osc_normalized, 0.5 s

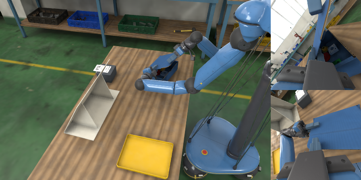R 470 89 199, 58 29 -76, 5 -94 -32, 0. L 558 105 119, 3 -100 -8, -52 6 -85, 9. Base. Camera 28 1171 1027, 40 -61 -69, -85 -52 -4

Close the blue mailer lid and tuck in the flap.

[-0.026, 0.006, -0.344, 0.000, 0.000, 0.000, 1.00, 0.000, -0.002, -0.003, 0.000, 0.000, 0.000, 1.00, 0.000, 0.000, 0.000]
